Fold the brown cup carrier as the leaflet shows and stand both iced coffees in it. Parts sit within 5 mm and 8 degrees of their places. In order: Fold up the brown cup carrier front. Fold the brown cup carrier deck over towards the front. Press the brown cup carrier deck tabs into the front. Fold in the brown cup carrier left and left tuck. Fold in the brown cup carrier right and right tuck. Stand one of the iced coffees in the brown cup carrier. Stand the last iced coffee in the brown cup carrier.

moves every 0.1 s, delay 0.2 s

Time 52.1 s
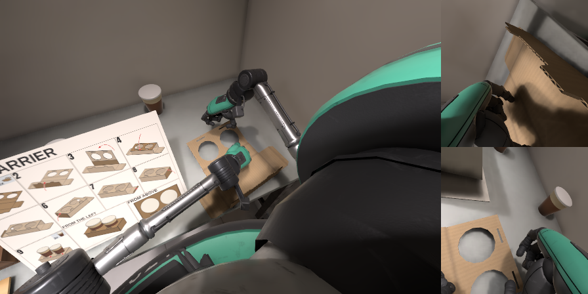C555 R510628362512599497403512522027t516517607i516574607m506543574r490540566l479539560e568597292 L519643334471587540418499443054t516499625i519403626m506457574r490460566l479461559e448589248 E464554

R498505495501481503500i500501500 L511507483t499497499
R498506496500480503500 L505511492i498504500
R499507496499480503500 L501511498i499503499
R500510495499481503500 Lt500493500i501506500m500500499r500500499l500500499
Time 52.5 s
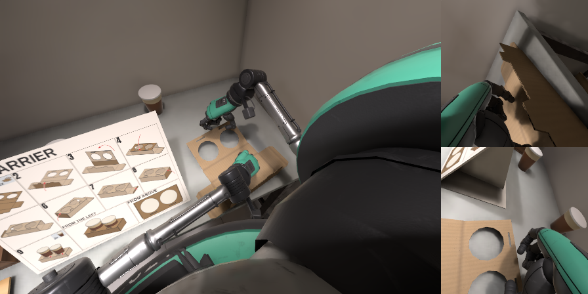C555 R508630361508600500400508495029t516517607i516577608m506543574r490540566l479539560e569595296 L524644326470587540418498443049t515496624i516407626m506457574r490460566l479461559e450592245 E464554

R500512494499481503500 Lt501483499i502515501m500500497r500500497l500500498
R501515494499481502500 Lt499500500i502502499m500500501r499500500l500500501
R501517494499481502500 L497507500i502502499r500500501l500500501
R501518493499481502500 Lt499510499
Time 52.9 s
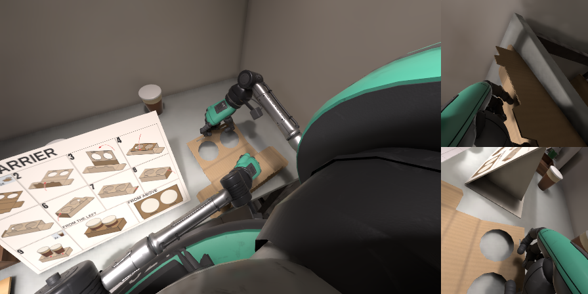C555 R508634358503600501406503467029t516517607i516577608m506543574r490540566l479539560e569594299 L525645326471587541417499444039t514488623i513411625m506457572r490460564l479461558e450592245 E464554

R501516493499482502500 Lt500508499i503501499
R501510496499488501500 Lt501506499i503502500
R500504499 Lt502503500
L498505500t503502500i504504501
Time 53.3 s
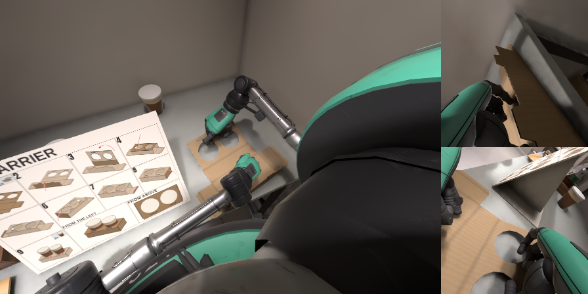C555 R509641355500600500417500444029t516517607i516577608m506543574r490540566l479539560e568593302 L525645326471587541418499443049t512497623i513409623m506457575r490460566l479461559e451592245 E464554

Lt503500500i504504502
hold
Lt502498500
Re497503497 Lt502498500i504504501
R500500501e490506494 Lt502498500
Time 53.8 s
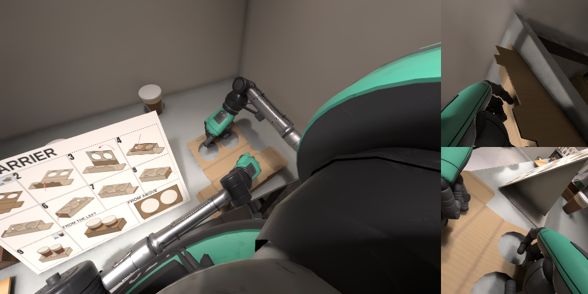C555 R508641355500600500418500443029t516517607i516577608m506543574r490540566l479539560e568593302 L525645326471587541418500443051t514499622i514410624m506457575r490460566l479461559e451592245 E464554

Re484509491 Lt501497500i504505501
R500499501501500500500e480509490 Lt500496500
Re483507491 Lt499496500
R500499501500500500500 Lt498496500i504505501
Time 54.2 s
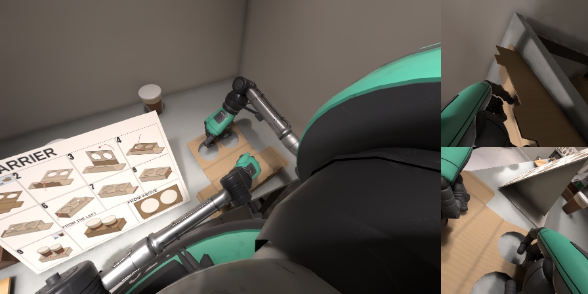C555 R509641355500600499418500443029t516517607i516577608m506543574r490540566l479539560e562596299 L525644326471587541418500443049t515497623i515410624m506457575r490460566l479461559e451592245 E464554

R500500501
Lt501501501
Lt502503501i504505501
Li504505501
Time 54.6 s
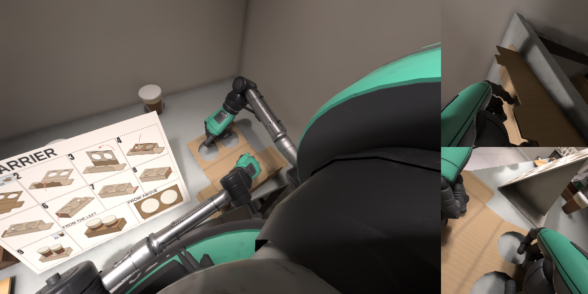C555 R509641355500600500418500443029t516517607i516577608m506543574r490540566l479539560e560597298 L525645326472587541418500443044t513493623i515410624m506457575r490460566l479461559e450592244 E464554

R500501500t500502500i500498500 Lt500502500
R502506499t500501500i500499500 L497509499t500502500i504505501
R504512499500499500500t500504499i500496499m500500499r500500499l500500499 L497510499
R503514499t501503500i501496500m500501500r500499500l500499500 L497511499
R501512500t500503499i500497499m500500499r500500499l500500499
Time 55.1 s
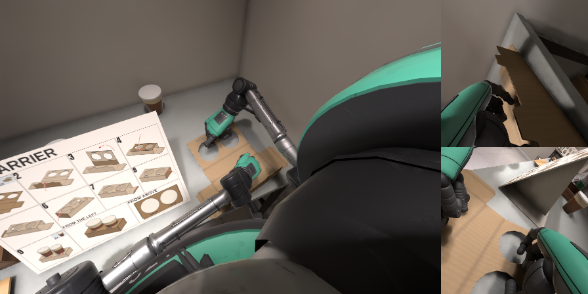C555 R509644355500600500418500443026t516519606i516575607m506543574r490540566l479539559e560597298 L525645327472587542418500443047t513496623i515411624m506457575r490460566l479461559e451592245 E464554

R500507500t500499500i500499500m500500501r500500501l500500501
Rt500499500i500498500r500501500l501500500
Rt501504500i501495499m500500498r500501498l501500499 Lt502500500i505504501
Rt500503500i500497500m501500500r500500501l501500500
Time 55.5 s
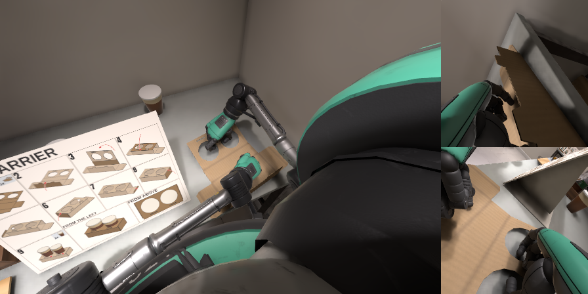C555 R509647355500600500418500442023t516520606i517572607m506544574r490540566l479539560e560597298 L526645327472587542418501443047t513496623i514412624m506457575r490460566l479461559e451592245 E464554

Rt500504500i500496501m500500501r500500501
Rt500503500i500496501m500500501l500500501 Li505503501
Rt501503500i501496500
Rt501503500i501495500
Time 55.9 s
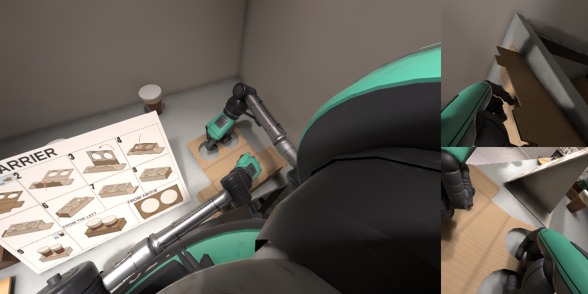C555 R509647355500600500418500442016t516525606i517567608m506543574r490540566l479539560e560597298 L526645327472587542418501443047t513496623i515412624m506457575r490460566l479461559e451592245 E464554

Rt501503500i501495500 Lt501500499
Rt500503500i500495500
Rt500503500i499501500 Lt500499500
Rt500503500 Lt501499500i506503501
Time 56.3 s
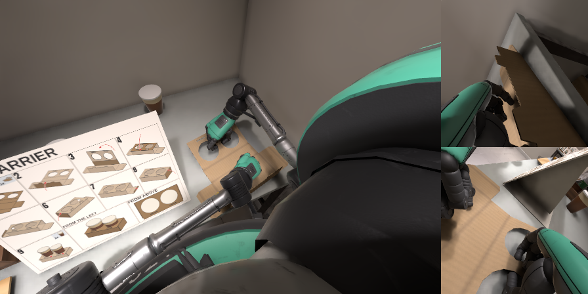C555 R509647355500600500418500442010t518529606i518562608m506544574r490540566l479539560e560597298 L526645327472587542418501443047t513496622i515411624m506457575r490460566l479461559e451592245 E464554

Rt500504500 Lt500499500
Rt500504500 Lt499499500
Rt501501499i501496498r500500499
Rt501504498i502493497m500500497r500500497l500500498 Lt499500501i506502501
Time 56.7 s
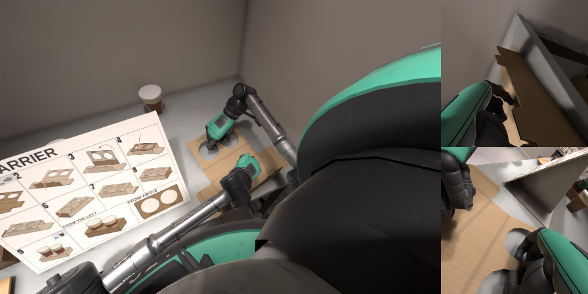C555 R510647355500600500418500442007t517532607i517565608m506544574r490540566l479539560e560597298 L526645327472587542418501443046t512495623i515411624m506457575r490460566l479461559e451592244 E464554

Rt501507496i502490496l501500497 Lt503501501
Rm500500497r500500497
R501501501t501508496m500500497r500500497l501501497
Rt500506497i500494498m500500497r500500497
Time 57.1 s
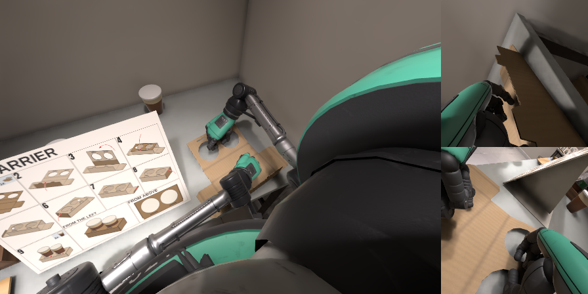C555 R509647355500600500418500442005t518533606i518561607m506544571r490540563l479539557e560597298 L526645327473587542418501443046t512495623i515411624m506457575r490460566l479461559e451592244 E464554

Rt500503499i500497500m500500497r500500497l500500498 Lt503501500
Rr500501498l500501498 Lt504501500
hold
R501500501m500500501r499501501l500500501 Li505502501
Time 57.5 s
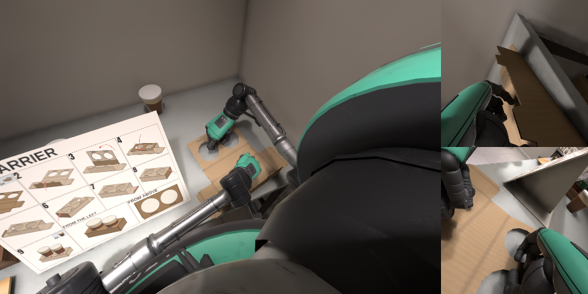C555 R509647355500600500418500442005t517533606i518562608m506544567r490541559l479540554e560597298 L526645327472586542418501443047t512496623i515411624m506457575r490460566l479461559e451592244 E464554

R502496500503500502500 Lt504501499
R503490498506500505500
R504485496509500507500 Lt504500500
R505482494511500508500 Lt504500500
R506481492513500510500
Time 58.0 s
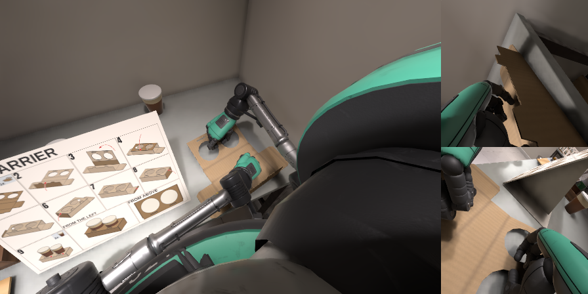C555 R510644355496600505418500443005t517533607i518562608m506544568r490541561l479540555e564598294 L526645327472587542417501444047t513496622i515411624m506457575r490460566l479461559e451592244 E464554

R507481491514500511500e514505466 Lt503500500i505501501
R508481490515500512500
R509482488515500512500
R511482486515500511500
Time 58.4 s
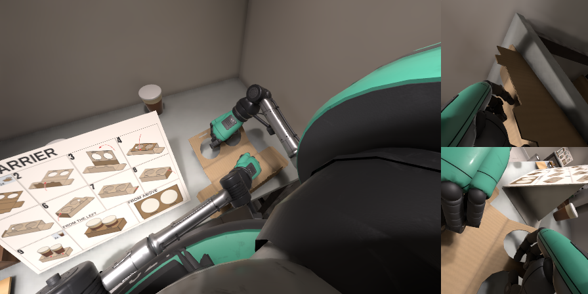C555 R512636352483595525418500443006t517532607i518561608m506544568r490541561l479540555e569599280 L526645327472586542417501444047t514496622i515411624m506457575r490460566l479461559e451592244 E464554

R512483484513500510500e516495461 Lt502499501
R509489488508500506500e517493474
R505495493503500502500t502503498i500498499e515494490 Lt501499501
R502500498t501501499i500499499e509497499 Lt501499500
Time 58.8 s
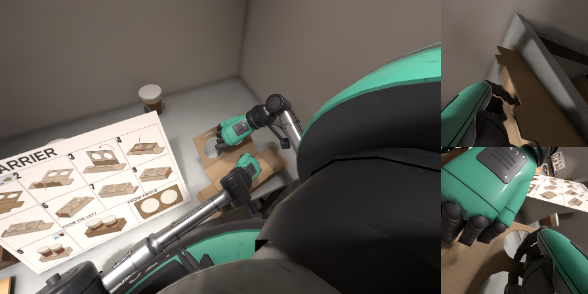C555 R515629347469584544418500442006t516532607i518561608m506544568r490541561l479540555e575598266 L526645327472587542418501443047t514496623i515411624m506457575r490460566l479461559e451592245 E464554

Rt500499500i500501500 Lt500499500
Rt500499500
Rt500498500i500502499 Lt499499500
Rt500494501i499506500m500500502r500500502l500500501
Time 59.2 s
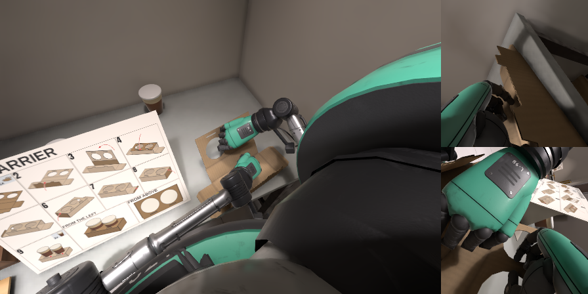C555 R516628346468583545418500442007t517531607i518562609m506544568r490541561l479540555e578597266 L526644327472587542418501443047t513495623i515411624m506457575r490460566l479461559e451592244 E464554

Rt500490500i499511500m500500504l500499502
Rt500491500i499510499m500500504r500500502l501499503
Rm500500503r500500502
Rt500498499m500500502r500500502
